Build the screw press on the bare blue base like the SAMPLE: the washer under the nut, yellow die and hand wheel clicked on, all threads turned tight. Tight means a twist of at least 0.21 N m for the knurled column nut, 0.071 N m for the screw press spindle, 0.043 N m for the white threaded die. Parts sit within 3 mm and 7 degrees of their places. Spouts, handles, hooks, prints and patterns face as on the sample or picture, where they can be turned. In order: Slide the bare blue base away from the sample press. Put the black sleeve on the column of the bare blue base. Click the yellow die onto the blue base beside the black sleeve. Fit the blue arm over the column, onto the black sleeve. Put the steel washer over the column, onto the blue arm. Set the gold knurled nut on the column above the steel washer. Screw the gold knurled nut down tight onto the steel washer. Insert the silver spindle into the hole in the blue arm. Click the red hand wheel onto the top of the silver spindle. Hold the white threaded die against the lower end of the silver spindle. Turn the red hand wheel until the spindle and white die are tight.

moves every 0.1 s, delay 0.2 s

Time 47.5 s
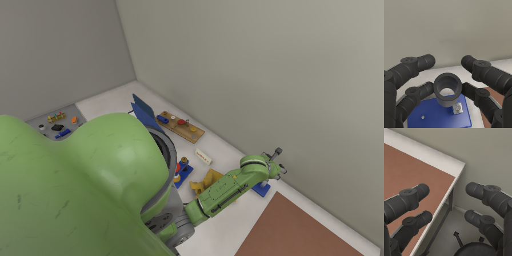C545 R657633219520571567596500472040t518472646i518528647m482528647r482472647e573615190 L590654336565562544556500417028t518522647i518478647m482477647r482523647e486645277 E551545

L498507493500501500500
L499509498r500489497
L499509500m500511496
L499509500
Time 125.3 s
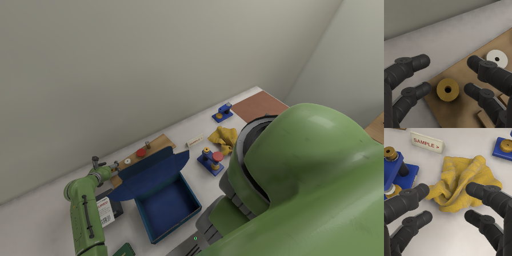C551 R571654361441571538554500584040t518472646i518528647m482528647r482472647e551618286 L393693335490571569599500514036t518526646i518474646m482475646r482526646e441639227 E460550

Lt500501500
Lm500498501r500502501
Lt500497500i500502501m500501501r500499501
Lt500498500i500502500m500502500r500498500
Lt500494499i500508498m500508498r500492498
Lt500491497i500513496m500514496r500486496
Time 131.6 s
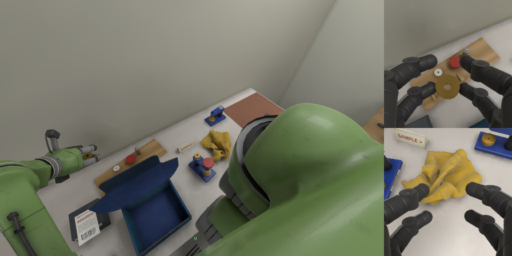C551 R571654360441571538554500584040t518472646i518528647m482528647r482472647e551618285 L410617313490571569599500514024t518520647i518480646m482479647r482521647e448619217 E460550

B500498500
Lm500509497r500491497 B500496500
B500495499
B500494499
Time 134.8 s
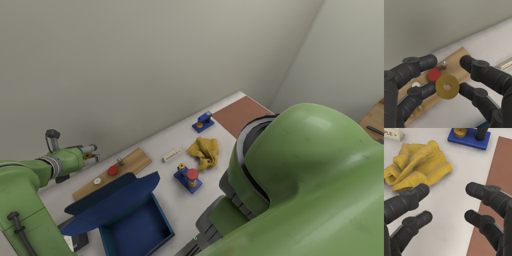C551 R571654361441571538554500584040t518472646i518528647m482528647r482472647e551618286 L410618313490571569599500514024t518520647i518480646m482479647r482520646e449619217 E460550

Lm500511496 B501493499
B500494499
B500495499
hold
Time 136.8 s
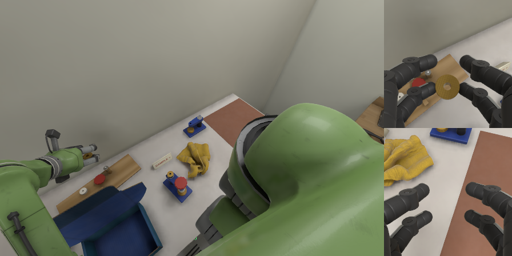C551 R571654361441571538554500584040t518472646i518528647m482528647r482472647e551618286 L410617313490571569599500514024t518520647i518480646m482479647r482520647e448619217 E460550

B501494499
B500496499
B500497499
hold
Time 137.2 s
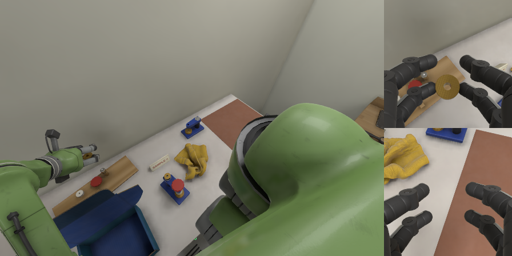C551 R571654361441571538554500584040t518472646i518528647m482528647r482472647e551618286 L410617313490571569599500514024t518520647i518480646m482479647r482520647e448619217 E460550

hold
B500498500
B500496500
B500494499
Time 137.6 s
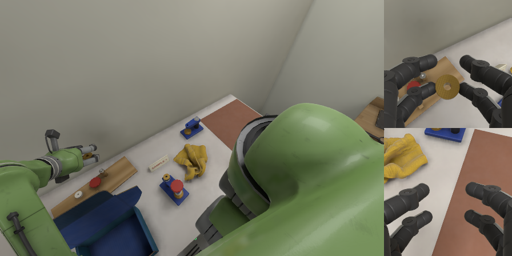C551 R571654361441571538554500584040t518472646i518528647m482528647r482472647e551618286 L410617313490571569599500514024t518520647i518480646m482479647r482520647e448619217 E460550

B500493499
B500492498
B500491498
Lr500489497 B500490498
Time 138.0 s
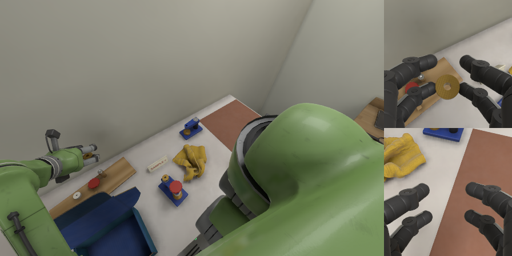C551 R571654361441571538555500584040t518472646i518528647m482528647r482472647e551618286 L410618313490571569599500514024t518520647i518480646m482479647r482520647e449619217 E460550

Lm500514496 B501490499
B501490498
B500490498
Lm500513496r500488496 B500490498
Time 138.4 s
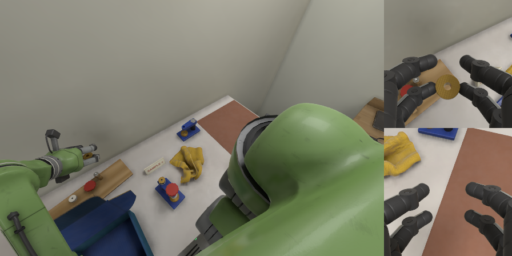C551 R571654361441571539554500584040t518472646i518528647m482528647r482472647e551618286 L410617313490571569599500514024t518520647i518480646m482480647r482521647e448619218 E460550

B500491498
B500492498
B500493499
Lm500512496 B501494499
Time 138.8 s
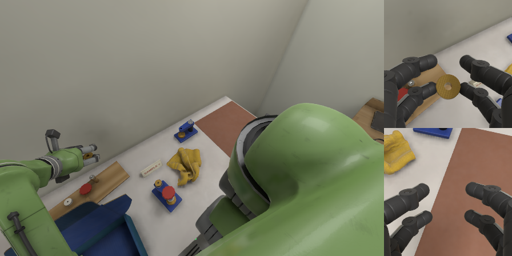C551 R571654361441571538554500584040t518472646i518528647m482528647r482472647e551618286 L410617313490571569599500514024t518520647i518480646m482480647r482521647e448619217 E460550

B500496499
Lr500487495 B500497500
hold
hold
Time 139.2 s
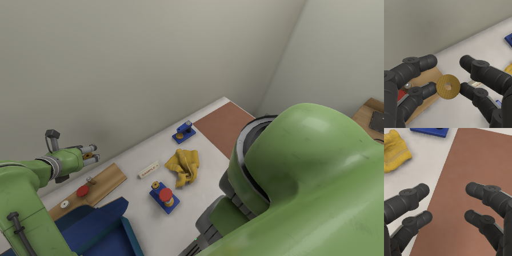C551 R571654361441571538554500584040t518472646i518528647m482528647r482472647e551618286 L410618313490571569599500514024t518520647i518480646m482480647r482521647e448619217 E460550

B500498499
B500496499
B500494499
B500493499
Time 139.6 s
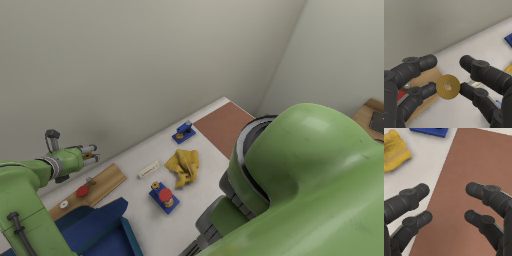C551 R571654361441571539554500584040t518472646i518528647m482528647r482472647e551618286 L410618313490571569599500514024t518520647i518480646m482480647r482521647e449619218 E460550

B500492498
Lr500487495 B501491498
B501490498
B500490498
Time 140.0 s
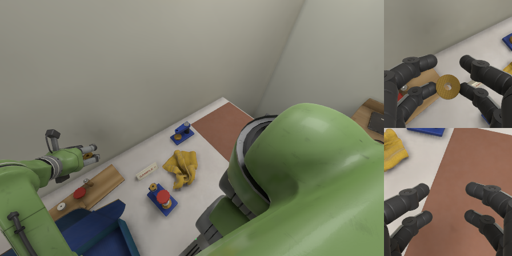C551 R571654361441571538554500584040t518472646i518528647m482528647r482472647e551618286 L410617313490571569599500514024t518520647i518480646m482480647r482521647e448619217 E460550

Lm500512496r500486496 B500490498
B500490498
B500490498
Lm500511496 B500491499
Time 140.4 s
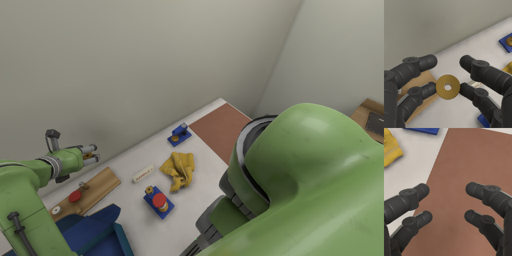C551 R571654361441571538554500584040t518472646i518528647m482528647r482472647e551618286 L410618313490571569599500514024t518520647i518480646m482480647r482521646e449619217 E460550

B501492499
B501493499
B500494499
Lm500512496 B500496499
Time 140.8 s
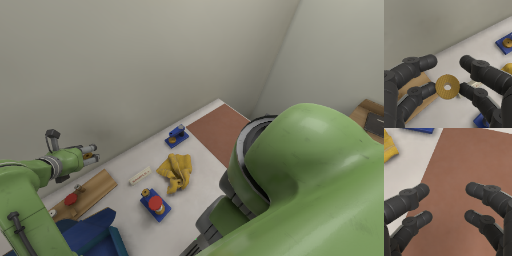C551 R571654361441571538554500584040t518472646i518528647m482528647r482472647e551618286 L410617313490571569599500514024t518520647i518480646m482479647r482520646e448619217 E460550

B500497499
hold
hold
Lm500513496 B500498500
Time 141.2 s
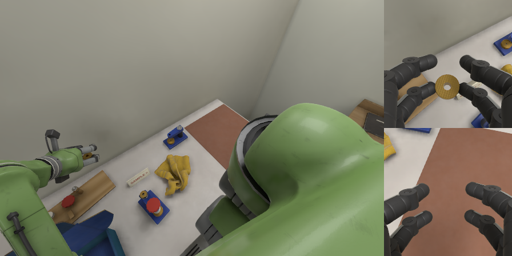C551 R571654361441571538554500584040t518472646i518528647m482528647r482472647e551618286 L410617313490571569599500514024t518520647i518480646m482479647r482520646e448619217 E460550

B500496499
Lm500513495r500487496 B500494499
B500493499
B500491499
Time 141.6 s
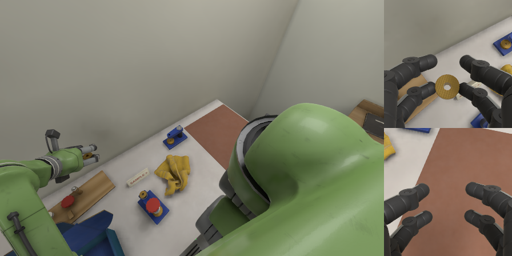C551 R571654361441571539554500584040t518472646i518528647m482528647r482472647e552618286 L410618313490571569599500514024t518520647i518480646m482479647r482520646e449619218 E460550

B501490498
B501490498
Lm500513496 B500490498
B500490498
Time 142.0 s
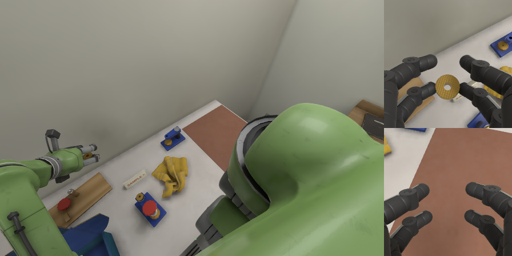C551 R571654361441571539554500584040t518472646i518528647m482528647r482472647e551618286 L410617313490571569599500514024t518520647i518480646m482479646r482520647e448619218 E460550

B500490498
B500491498
B500491498
B501492498
